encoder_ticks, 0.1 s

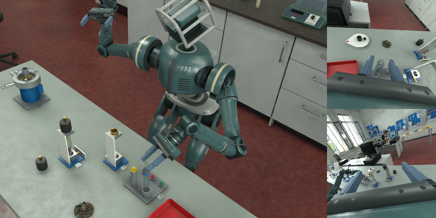R joints -12 69 97 129 -67 82 21, 252 -373 449, 92 37 -8, 36 -93 -11, 110. L joints 52 37 -24 104 -127 79 9, 602 209 195, 72 -35 -59, -44 -90 0, 41. Torso joints 291. Base. Camera 1324 735 1151, -66 -43 -62, -58 82 5
1908,2833,3152,3517,1287,2982,2287,110,2639,2474,1771,3227,604,2943,2149,41,291,0,0,2048

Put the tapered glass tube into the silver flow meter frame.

1908,2833,3152,3517,1287,2982,2287,110,2640,2474,1771,3227,604,2944,2150,14,291,0,0,2048
